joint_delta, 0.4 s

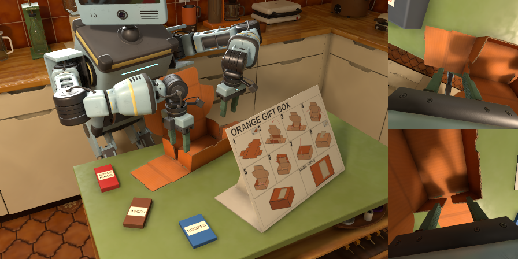R joints 124 24 -89 94 95 -92 -22, 517 -82 84, 3 2 -100, 100 4 3, 61. L joints 136 37 -100 99 -70 92 63, 485 174 108, -13 0 -99, 5 -100 0, 45. Torso joints 387. Base. Camera 1363 -689 762, -67 53 -51, 63 77 -2

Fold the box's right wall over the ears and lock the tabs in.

R487494493480502503483501 L527662467614431486452500 T498 B500500500
